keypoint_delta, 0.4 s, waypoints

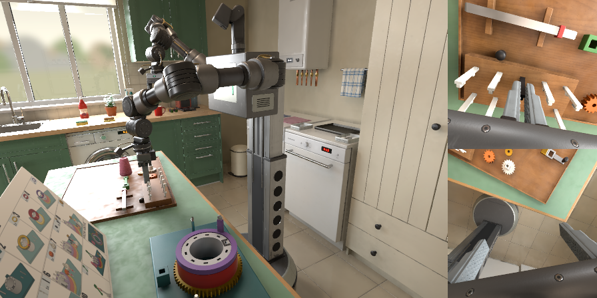R -323 136 1295, 0 100 0, -87 0 50, 110. L -318 407 916, 0 100 0, -35 0 94, 8. Base. Camera 482, -1 31 95, 100 4 0

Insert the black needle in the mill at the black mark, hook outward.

R500500500 L506417486503501493498501507 B500500500
